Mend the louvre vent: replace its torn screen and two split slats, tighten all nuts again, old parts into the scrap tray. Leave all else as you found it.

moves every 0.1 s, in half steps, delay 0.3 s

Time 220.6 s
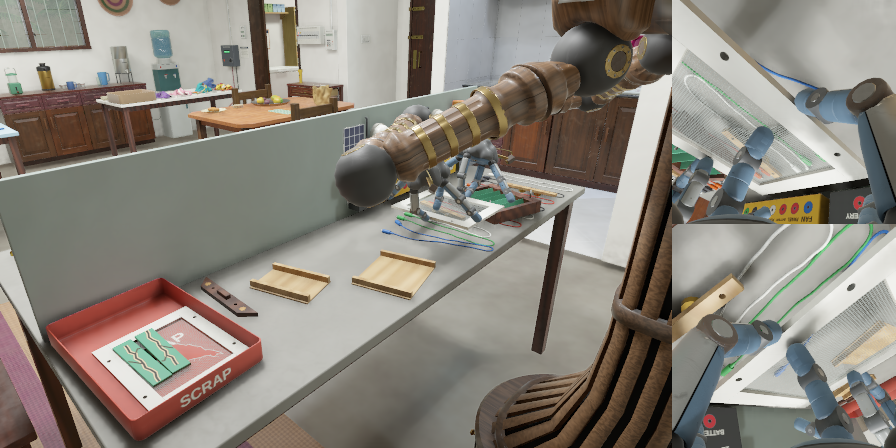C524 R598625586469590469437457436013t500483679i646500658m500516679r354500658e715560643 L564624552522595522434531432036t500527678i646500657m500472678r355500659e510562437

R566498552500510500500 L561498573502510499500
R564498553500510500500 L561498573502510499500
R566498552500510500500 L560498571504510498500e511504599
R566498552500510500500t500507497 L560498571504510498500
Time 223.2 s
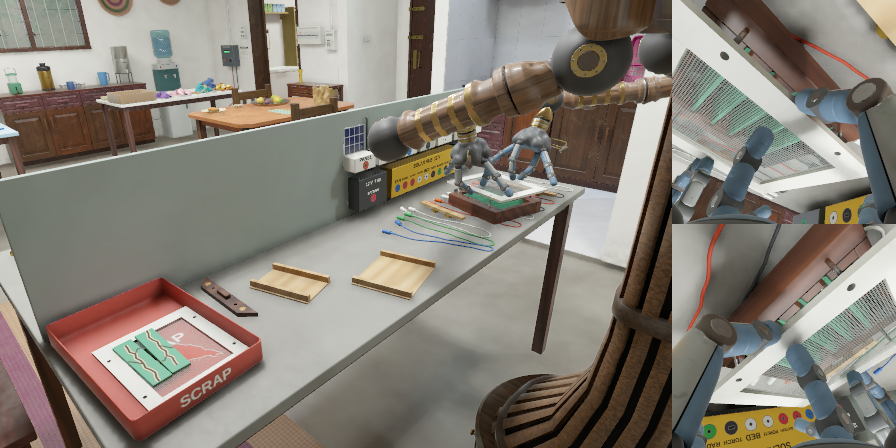C524 R657629637462590479420457458013t500484679i646500658m500516679r354500658e780548614 L614628614529595515417533455036t500528679i646500657m500472678r355500659e530565521

R494504492 L504504498
R495506494 L504506498
R496508496m500500501 L504508498
R496510493 L504510500
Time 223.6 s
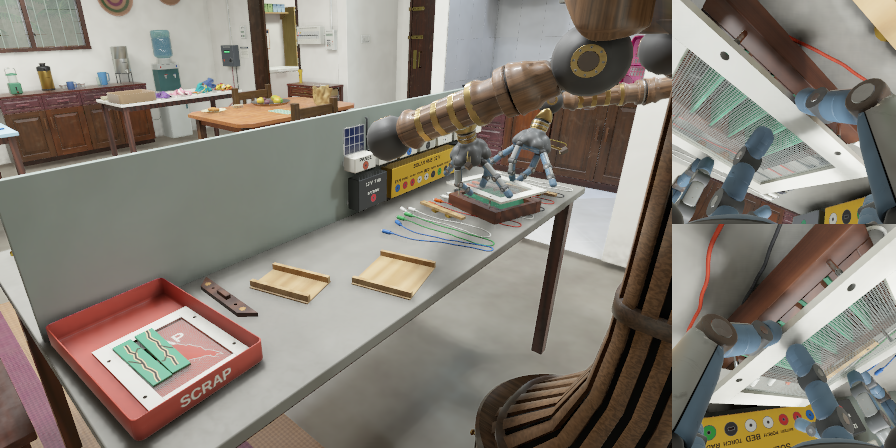C524 R657630636462590480420457458013t500484679i646500658m500516678r354500658e780548614 L614629613529595515416532456036t500528679i646500657m500472678r355500659e529565521

R496512493t500506496 L504512500
R495514494 L505514497
R495516494 L505516497
R495518494 L504518498
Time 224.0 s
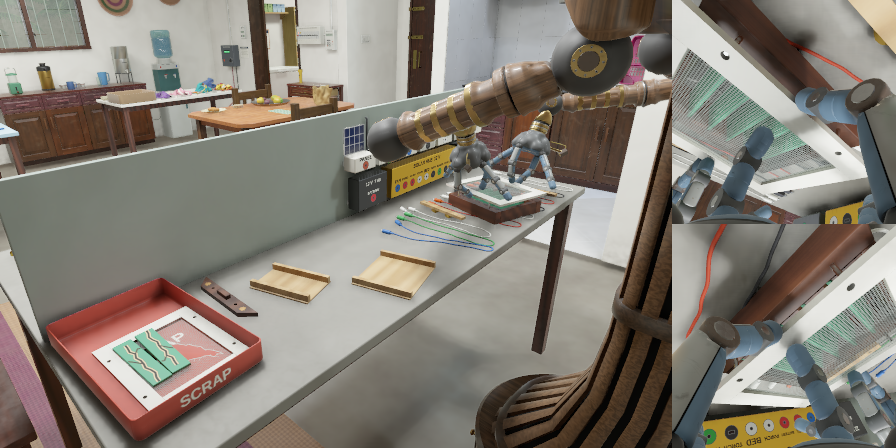C524 R657632636462590480420457458013t500484680i646500658m500516679r354500658e780550614 L614631613529595515416532456036t500528679i646500657m500472678r355500659e529566520

R497518495 L504518500
R497516495t500503497m500503500 L504516498t500496497m500497500
R498510496t500501497m500505500 L503508496t500498497m500496500
R501502497t500500497m500506500 L498502496t500499497
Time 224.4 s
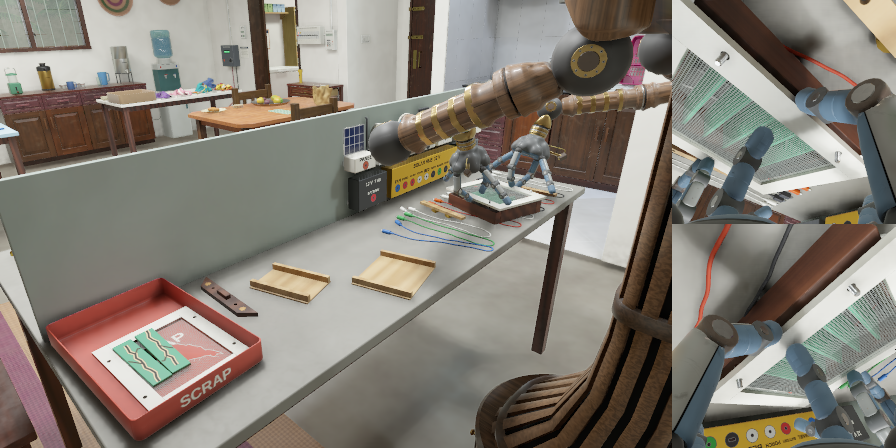C524 R657636636462590480420457458013t500484679i646500658m500516679r354500658e779552613 L614635613529595515416533456036t500528679i646500657m500472678r355500659e530568520

R504498500t500500498m500505500 L495500494
R510498502t500499499m500502500 L491498491t500501500
Rt500497502m500499500 L492498493t500503502
Rt500497503 Lt500504502
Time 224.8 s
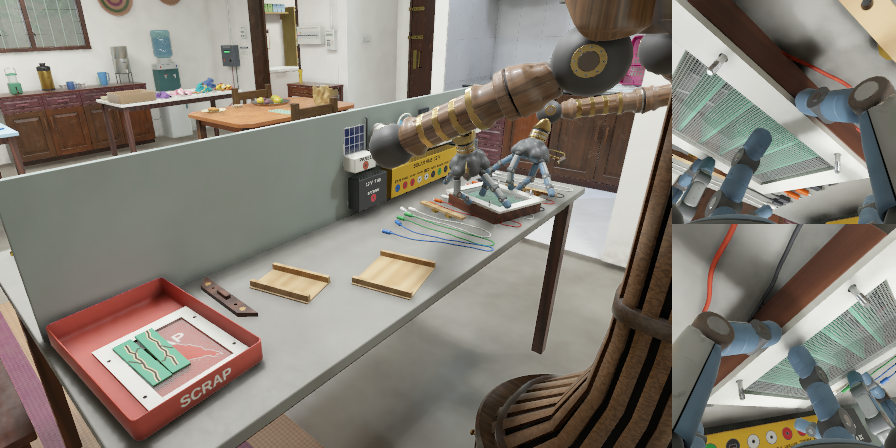C524 R657638636462590479420457458017t500483677i646500658m500520679r354500658e779553613 L614638613529594515416533456039t500528677i646500657m500469678r355500659e530569519

Lt500503502
Rt500499501 Lt500502501
hold
hold
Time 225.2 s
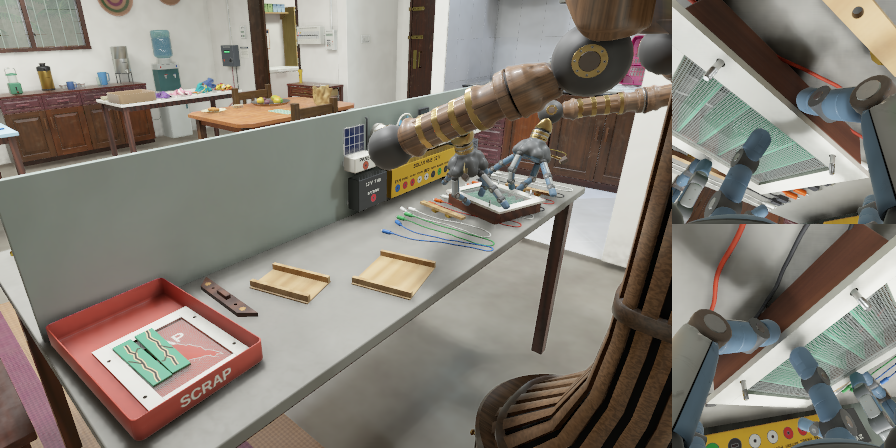C524 R658638637462590479420457458021t500481678i646500658m500521679r354500658e780553612 L613638612529594516417533456042t500530678i646500657m500468678r355500659e530570518

R498496496502500499500
R497496495 L498498496
hold
hold
hold
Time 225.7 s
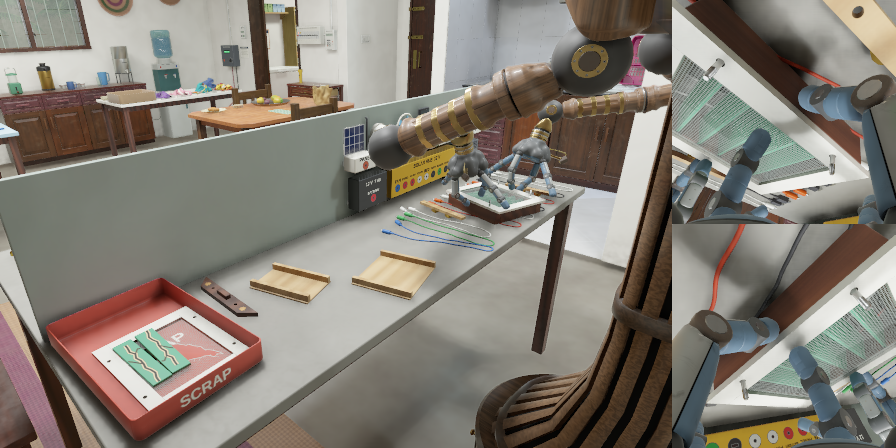C524 R658638637462590480420457458021t500480679i646500658m500520679r354500658e780553612 L613638612529594516417533456044t500532679i646500657m500468679r355500659e530570518

R508482503e502486504 L495484494
R516466510502498499500t500496500m500503500e507472505 L485470492501498502500
R530462525507492492500t500494500m500506500e504458513 L464466491496496506500r498500498
R546470542515486481500e492444529 L445470492489494514500t500498500m500502500
R562484561523478471500e481424543 L420480497485490523500t500495500m500504500
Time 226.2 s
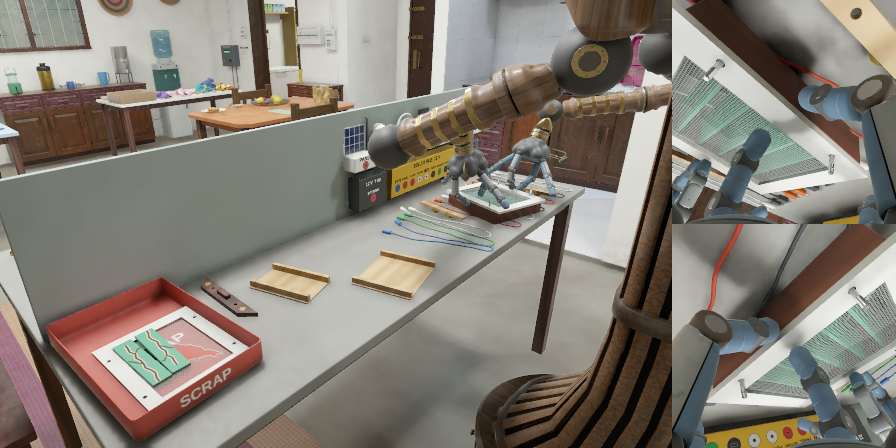C524 R659637637462590480420457458021t500480679i646500658m500520679r354500658e780552612 L612637612529594515416533456044t500532679i646500657m500468679r355500659e529569517

R568496573527472464500e469420551 L408494499481488529500r498500498
R560506566523474466500 L420510500484490526500t500499500m500501500r498500498
R546516548517480471500 L441522498488492521500t500492496i497500503m500512494r500500499
R528526524510488484500 L469528495t500499500i501500500m500502500r498500498
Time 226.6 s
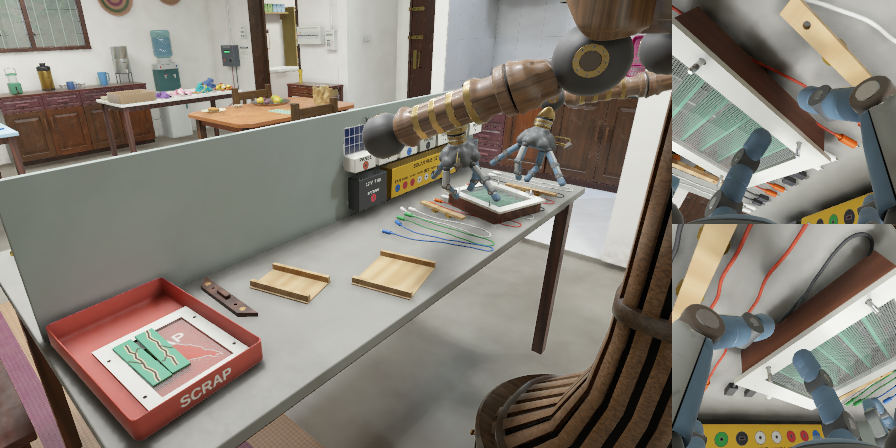C524 R669631646476596487421472446032t500474679i646500658m500526679r354500658e780539617 L600631611519598511416522450040t500529679i646500657m500470679r356500659e526561519

R511530508 L489526496498498505500t500495498i499500501m500507497r498500498e507502510
R504522498 L498518496t500488494i496500504m500517491r500500499
R501506497502500499500 Lt500502501i500500499m500497502r496500496
R498498496 Lt500499500i501500499m500502500r496500497
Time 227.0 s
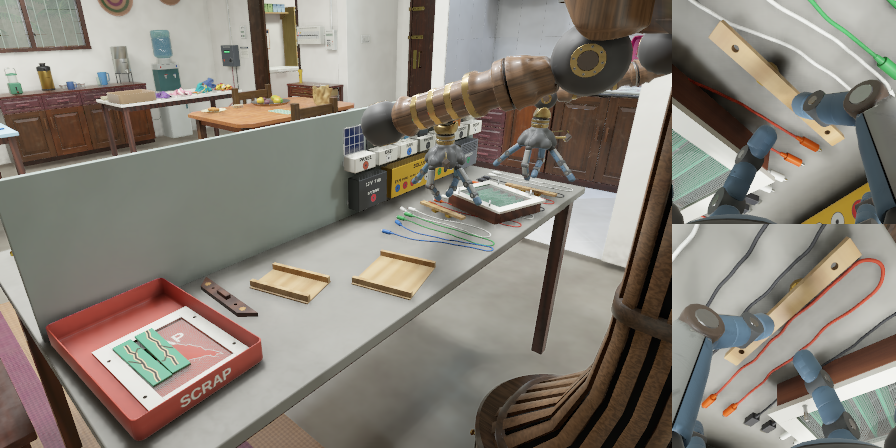C524 R680635658496600496427495432033t500474679i646500658m500526679r354500658e775531624 L586635611504600503417505444026t500523677i645500658m500478676r359500662e526556522

L501498497t500509505i504500496m500488507
Lr495500496
Lr497500497
R501504497 L501504497r498500498
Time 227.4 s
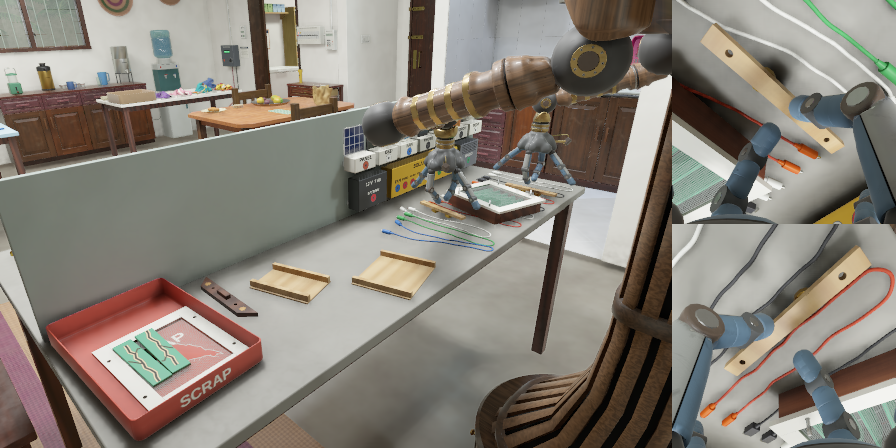C524 R680638658497600497427496432033t500474679i646500658m500526679r354500658e774532624 L586638611503600502417504444020t500521676i643500660m500481675r360500663e526556523

R501516497 L499518498500502500500r497500498
R500526496 L499526498r496500496
R500528496 L502528499r498500498
R501524497 L502526499
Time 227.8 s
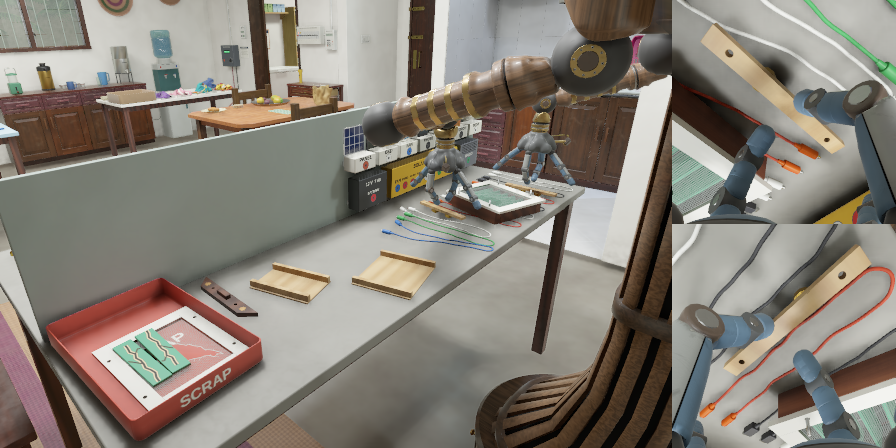C524 R680638658497600497427496432033t500474679i646500658m500526679r354500658e774533624 L586638611503600502417504444032t500526679i646500657m500474679r357500660e526557523

R501520497 L499522498
R501514497499502498500t500505500m500495500 L498514496t500494500m500506500
R501506497t500511500m500489500 L500506496t500488500m500511500
Rt500504500m500496500 L501500497t500496498i498500502m500505497r502500501
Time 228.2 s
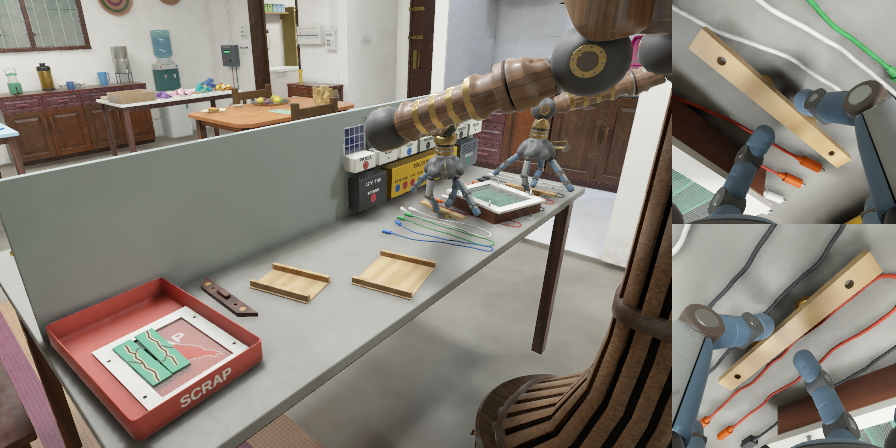C524 R680644658497600497427496432033t500474679i646500658m500526679r354500658e774537624 L586644611503600502417503444032t500526679i646500657m500474679r354500657e528560523

Rt500504498i497500502m500493497r503500503 Lt500498499i500500501m500503499r500501500
Rt500504498i494500505m500493497r507500506 Lt500497498m500504498
Ri492500506r508500506 Lt500493499i495500504m500508498r505500504
Ri492500506m500495498r508500506 Li493500506r507499506
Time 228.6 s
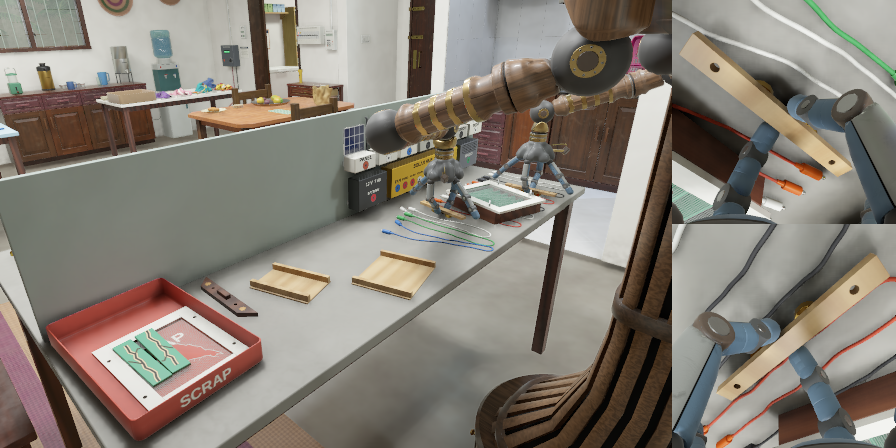C524 R680647658497600497426496432019t500481679i646500658m500520679r354500658e773538624 L586647611503600502417504444018t500518679i646500658m500481679r355500658e528561522

Ri492500506r508500506 Lt500495498i495500504r508499506
R501492497i492500505r507500505 L499494498i498500502r508500506
R500486496i492500505r508500505 L501486497r508500506
R498476496e498484505 L500476496r507500505
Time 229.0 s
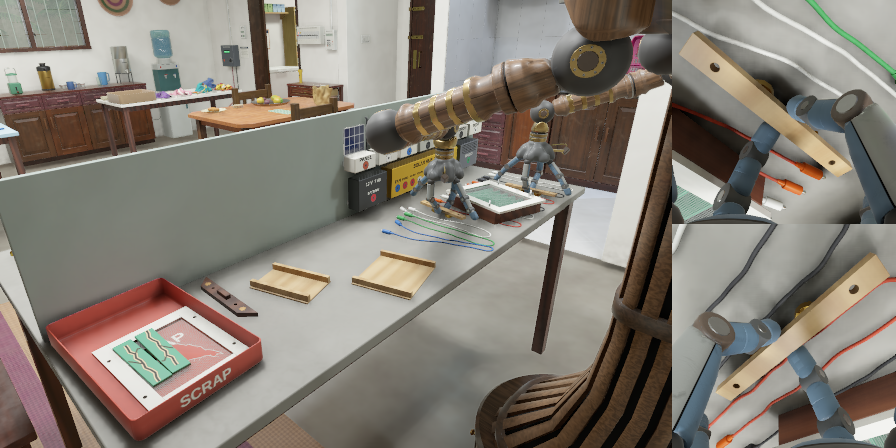C524 R680647658497600497426496432017t500482679i638500664m500518679r363500664e773538624 L586646611503600502417504444016t500517679i639500664m500481679r358500661e528561522

R499466498e500476504 L500466496i499500500r508500505e494480505
R499460498 L499462498e495478507
R501462497 L499462498i497500502e496482506
R500472496i499500501r501500501 L501472497i494500504e498488505
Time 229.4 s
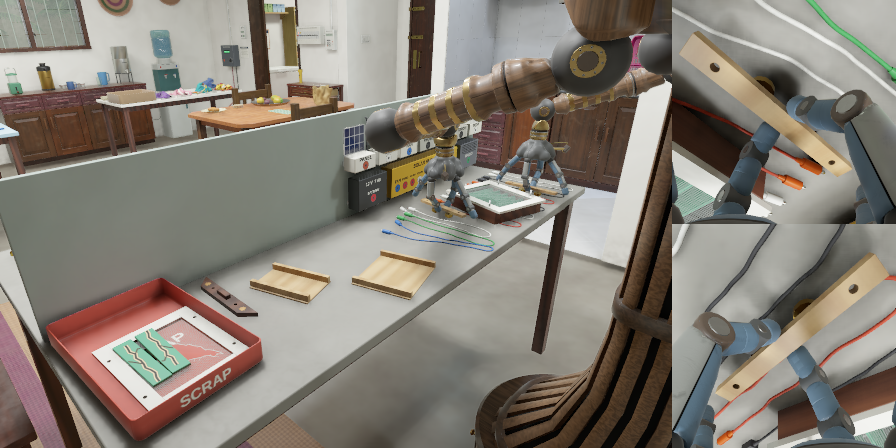C524 R680644658497600497426496432017t500482679i629500670m500518678r372500670e773536624 L586644611503600502417504444016t500517679i636500666m500481679r368500668e528560522

R499486498 L501486497
hold
hold
Li498500501m500508496
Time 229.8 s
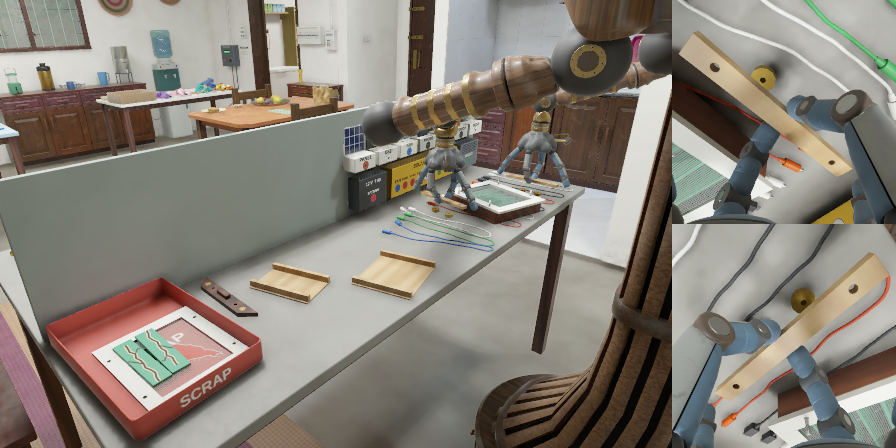C524 R680637658497600497426496432017t500482679i628500671m500518678r373500671e774531624 L586637611503600502417504444016t500517679i632500668m500481679r373500671e526556523

R501488497 L499488498
R501472497 L499470498
R489458487502502499500 L519456497500502500500
R471452470502508499500 L551452499500506500500
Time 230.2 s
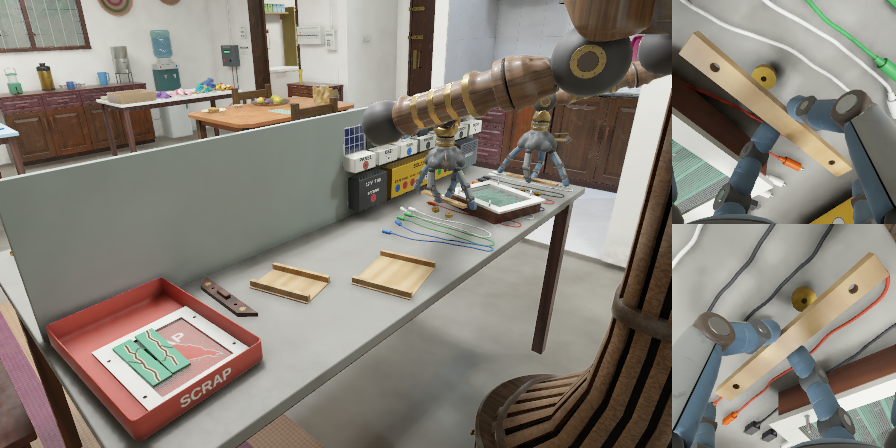C524 R680636658497600497426496432017t500482679i627500671m500518678r373500672e774531624 L586636611503600502417504444016t500517679i628500671m500481679r373500671e526556523

R449460452500516500500 L581462502501508502500e533484548
R432480435499522498500 L597482503499510503500e545486558
R422494429499522498500 L595496502499510503500
R425498430501522497500e438522542 L572502502499508503500
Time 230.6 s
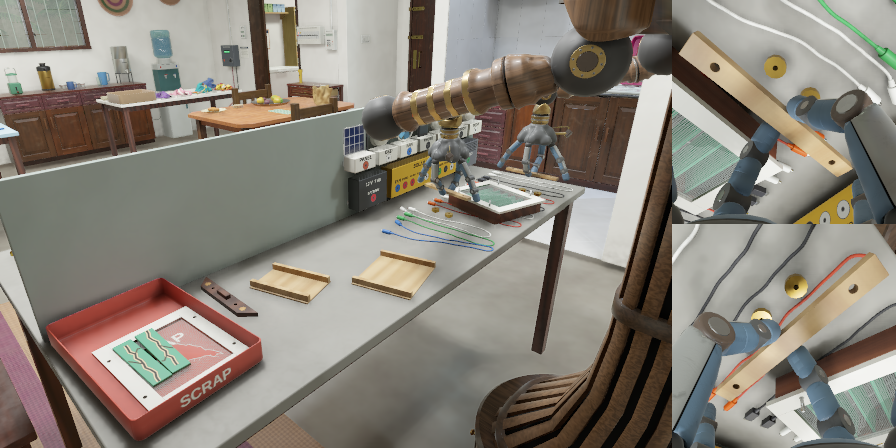C524 R677629655498600498425497434017t500482679i627500671m500518678r373500672e774528625 L591628611503600502416504446016t500517679i627500671m500481679r373500671e527553526

R437498442501518497500 L545510500500506500500
R456502457499514498500 L521520496
R473510473 L506518495
R488518486 L501508497
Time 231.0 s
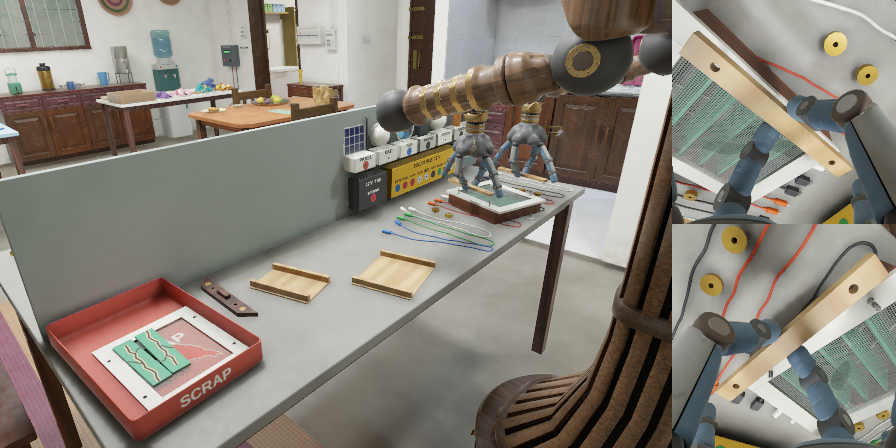C524 R662626642499600498415498448017t500482679i627500671m500518678r373500672e764531632 L610627613501600501412501452016t500517679i627500671m500481679r373500671e536551537

R497518495
R501508497
hold
hold
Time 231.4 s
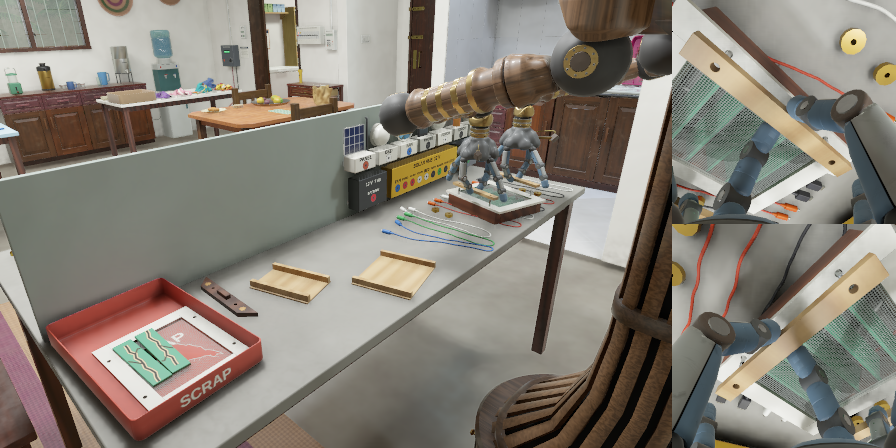C524 R655629636500600498411499453017t500482679i627500671m500518678r373500672e757535636 L613630612501600501412502453016t500517679i627500671m500481679r373500671e538553538

R500500496502502499500 L500502496
R501504497 L501504497499500503500
R501508497 L499508498
R501510497 L499510498
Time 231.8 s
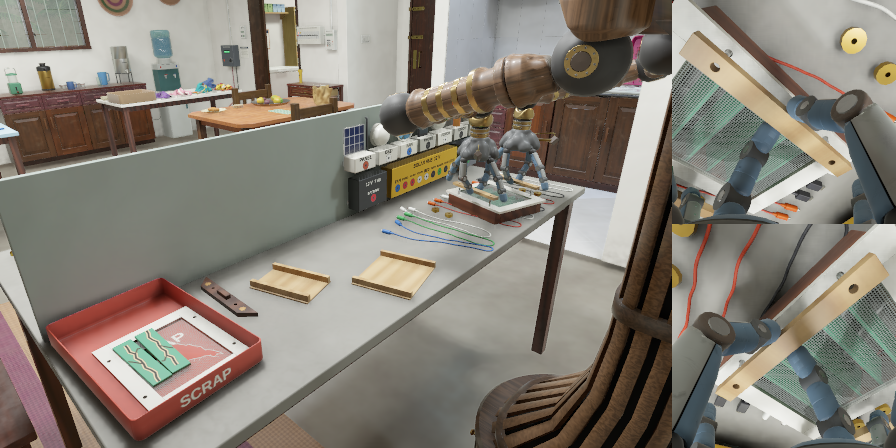C524 R655630636499600498412498453017t500482679i627500671m500518678r373500672e757535636 L613630613501600501412502453016t500517679i627500671m500481679r373500671e538553538

R498512496 L501512497
R498514496 L501514497
R499516498 L500516496
R501516497t500503498m500497498 L500516496t500497498m500506497
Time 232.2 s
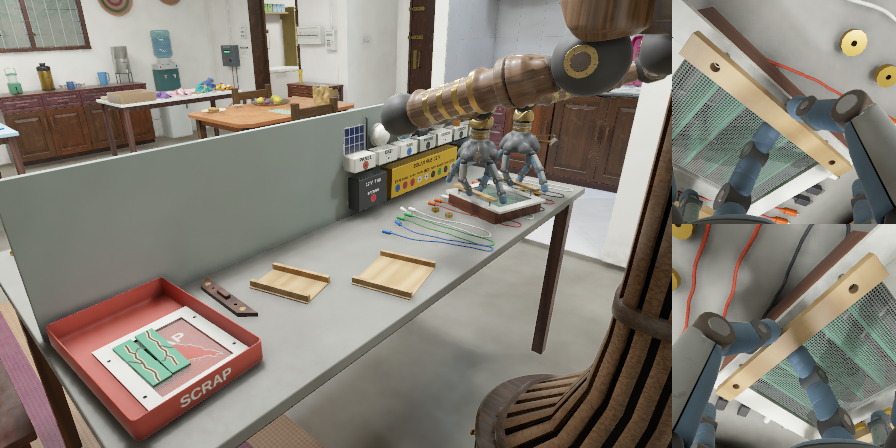C524 R656632635500600498411499454017t500482679i627500671m500518678r373500672e757537636 L613632613500600501412500453016t500517679i627500671m500481679r373500671e539554538

R501510497t500501499m500499499 L499510498t500499499m500502499
Rt500499500m500501500 Lt500501500m500499500
Rt500499500 Lt500501500m500498501
Rt500498500m500502500 Lt500501500m500497501
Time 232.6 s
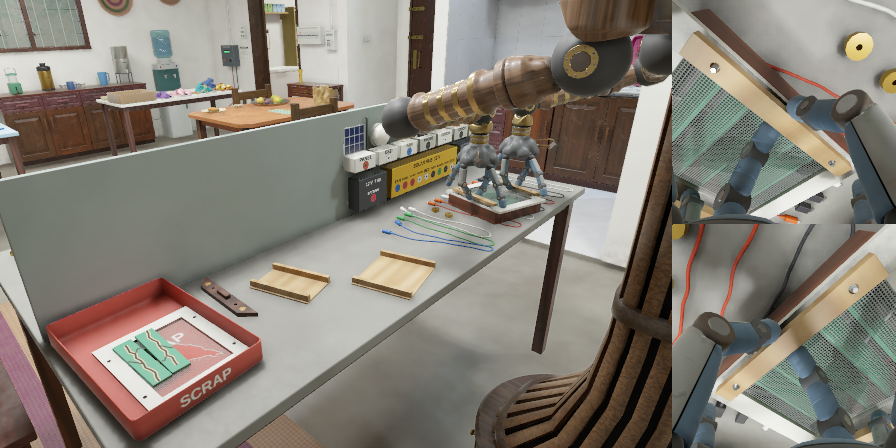C524 R655636635500600498411499454017t500482679i627500671m500518678r373500672e756539636 L613636612500600501412500453016t500518679i627500671m500482679r373500671e539556538

R499500498t500498500m500504501 Lt500502500m500496501
Rt500494500i503500498m500508501r497500498 Lt500506500i503500498m500492501r497500498
Ri511500493m500509502r489500493 Lt500506500i511500493m499490501r489500493
Ri514500490m500510502r486500490 Li514500490m499489501r487500491
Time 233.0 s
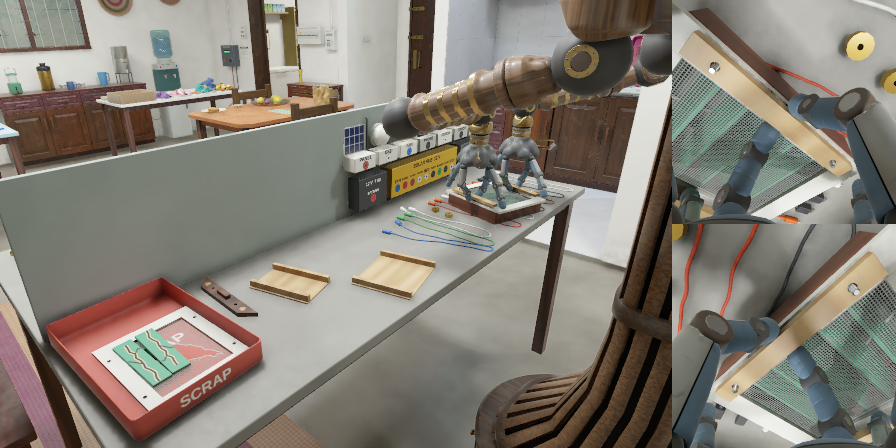C524 R656636635500600498411499454019t500480679i627500671m500519678r373500672e757539635 L613636613500600501412501453019t500520679i627500671m501481679r373500671e540556538

Ri513500490m500503501r487500490 Li513500490m499491501r488500491
R501488497i509500493m500499500r491500493 L501490497i508500493m500496501r491500493
R501474497 L500476496i505500496m500502500r494500495e498482505
R510458502i502500498r497500498 L491460491m500504500
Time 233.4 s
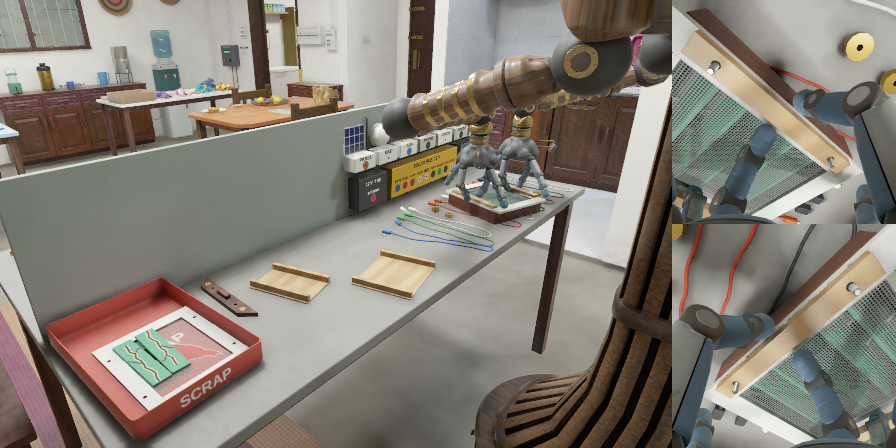C524 R655636635500600498411499454033t500474679i636500665m500527679r364500666e756539635 L613636613500600501412501453032t500526679i636500665m500474678r364500666e540556538

R524450508 L477450485i502500499
R537454515502500499500i501500499 L462454478r499500499
R546464522i503500497r498500498e538462481 L455462473498502501500
R541474520502500499500r498500498 L459474476i501500499
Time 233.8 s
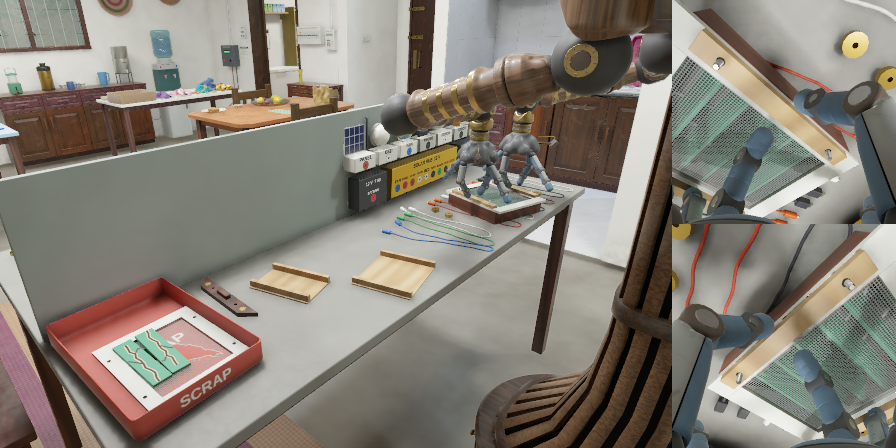C524 R656632636500600499411499454033t500474679i645500658m500526679r355500658e758536635 L612632612500600501412501453034t500526679i646500658m500472679r355500658e538553538

R530482512i505500496 L471484483i502500498
R515492504i503500497 L487494491
R504496500i503500497r497500497 L496498496
hold
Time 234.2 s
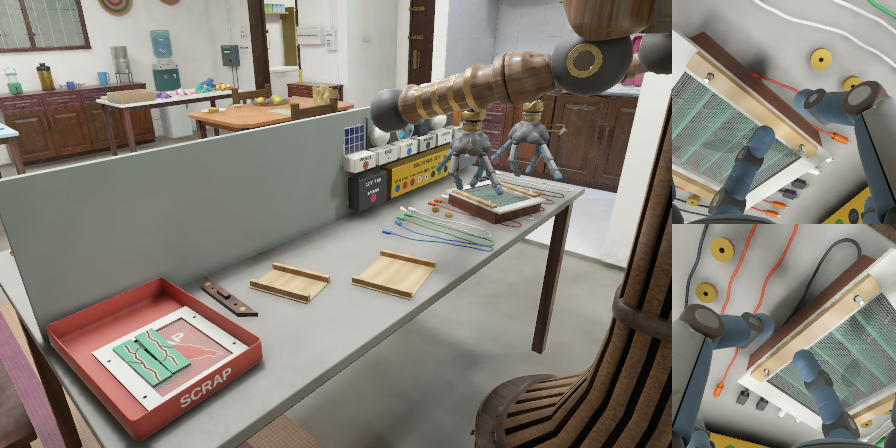C524 R665624640500600500411500454033t500474679i642500661m500526679r356500659e766528631 L603624608500600501411500454032t500526679i644500659m500474679r355500658e531550532

Li503500497
hold
R496498497 L498498496 B500500499
R492498497500498500500 L493498495500498500500 B500500497
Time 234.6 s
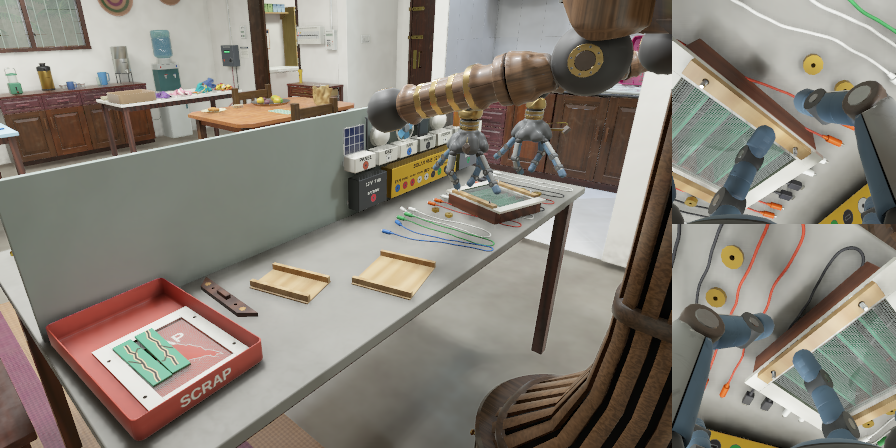C524 R667623641500600500411500454033t500474679i645500658m500526679r356500660e768527630 L602623607500600500411500454032t500526679i644500660m500474679r354500658e530549531

R487498496500496500500 L489498492 B500500494
R480498496 L486498489500496500500 B500500492
R476498496502496499500 L481498485500496500500e487496487 B500500490
R471498496500494500500 L476498483500494500500 B500500487
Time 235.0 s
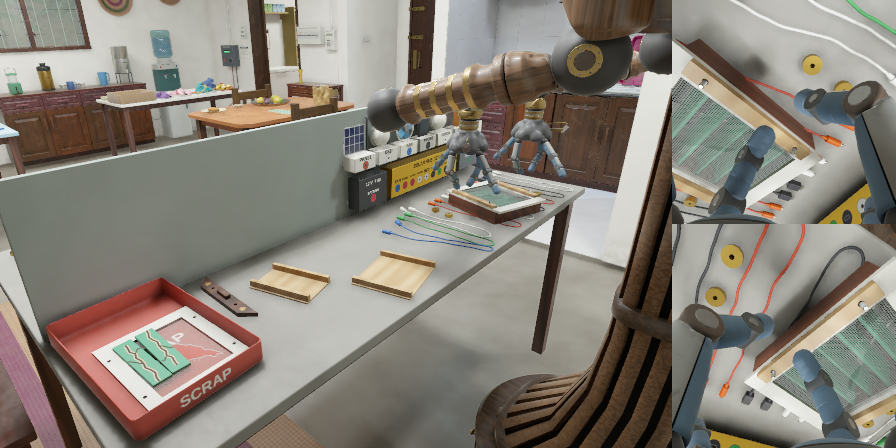C524 R667623641500600500411500454033t500474679i646500658m500526679r356500660e767528630 L601623607500600500412500453032t500526679i644500660m500474679r354500658e530549531

R465498497500494500500 L473498482500494500500 B500500485
R462498496500494500500 L472498480500494500500 B500500483
R457498495501492502500 L467498478500492500500 B500500481
R455498495501490502500 L466498477500490500500 B500500480
